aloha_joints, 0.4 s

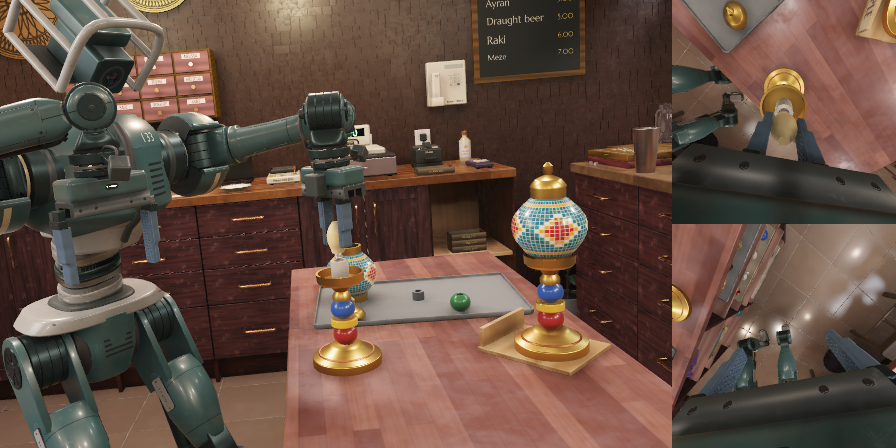R joints 100 51 -84 114 -78 100 -115, 402 -200 250, 0 0 -100, 0 -100 0, 110. L joints 100 32 -93 87 -82 94 134, 506 144 219, 0 1 -100, 98 -19 -1, 31. Torso joints 384. Base. Camera 1161 -618 430, -64 75 -18, 77 64 -8
[1.748, 0.557, -1.616, 1.520, -1.428, 1.640, 2.347, 0.29, 1.751, 0.887, -1.458, 1.987, -1.361, 1.753, -2.015, 1.00, 0.384, 0.000, 0.000, 0.000]

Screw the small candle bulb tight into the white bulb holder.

[1.737, 0.558, -1.621, 1.523, -1.437, 1.629, 2.348, 0.25, 1.751, 0.888, -1.458, 1.987, -1.362, 1.752, -2.017, 1.00, 0.384, 0.000, 0.000, 0.000]
